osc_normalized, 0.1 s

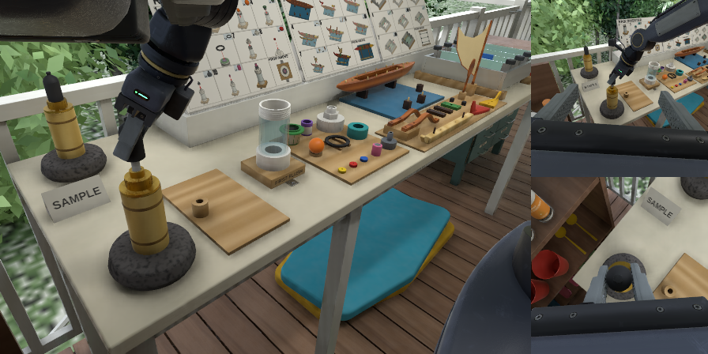R 611 -30 222, 44 25 -86, 49 -87 0, 29. L 352 181 444, 69 -67 -27, -71 -70 -4, 110. Camera 198 246 456, 47 -71 -53, -83 -56 2

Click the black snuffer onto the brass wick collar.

[0.000, 0.000, -0.013, 0.000, 0.000, 0.000, 0.99, 0.000, 0.000, 0.000, 0.000, 0.000, 0.000, -1.00]
